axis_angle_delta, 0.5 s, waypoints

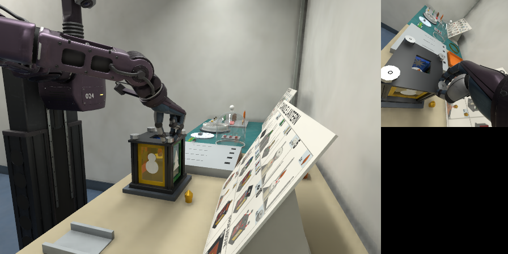R 462 -153 134, 2 6 -100, 41 91 6, 17, tips 13 25 104, 20 54 106, 5 54 105, -8 35 48, -18 34 44. Base. Camera 691 -719 287, -28 94 -20, 96 29 2

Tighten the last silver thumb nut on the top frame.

position: -0.2 -0.1 0.0; rotation: 0.01 0.06 -1.00 22.2; gripper: 0.0; thumb: 0.3 2.8 -1.2; index: -0.3 -1.8 -0.7; middle: 0.0 -1.4 -0.6; ring: -0.1 0.1 -0.1; little: 0.0 0.1 -0.1
